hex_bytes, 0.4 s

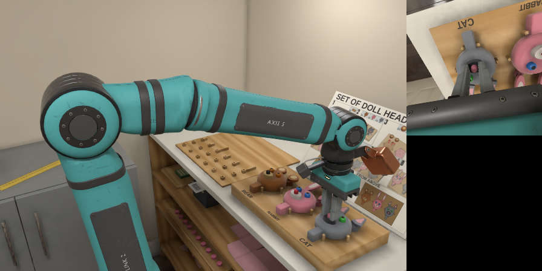R 293 564 764, 0 100 0, -46 0 89, 17. Base. Camera 666, -1 41 91, 100 3 0

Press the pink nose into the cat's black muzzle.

85681C65A800800800D83800800800
